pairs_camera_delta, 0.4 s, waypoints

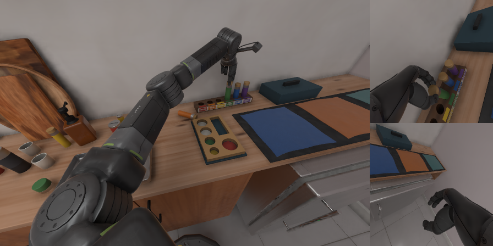R 537 119 89, 9 75 66, 74 -49 46, 42, tips 15 18 124, 23 75 126, 7 75 125, -10 40 66, -22 39 60. L 236 -217 644, 11 76 64, -41 62 -67, 22, tips 15 -27 124, 23 -63 125, 6 -64 125, -10 -43 56, -22 -42 51. Base. Head 43 36. Camera 417, -9 -75 -65

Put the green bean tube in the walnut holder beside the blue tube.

R: position x=+0 y=+0 z=+0 thumb thumb_x=+0 thumb_y=+0 thumb_z=+0 index index_x=+0 index_y=+0 index_z=+0 middle middle_x=+0 middle_y=+0 middle_z=+0 ring ring_x=+0 ring_y=+0 ring_z=+0 little little_x=+0 little_y=+0 little_z=+0 | L: position x=+0 y=+9 z=+9 grip=-14 thumb thumb_x=+0 thumb_y=-13 thumb_z=-4 index index_x=-1 index_y=+6 index_z=-2 middle middle_x=+0 middle_y=+7 middle_z=-2 ring ring_x=-1 ring_y=+0 ring_z=+0 little little_x=+1 little_y=+1 little_z=+1 | base forward=+0 left=+0 turn_left=+0.0 | head pan=-0.1 tilt=+0.0
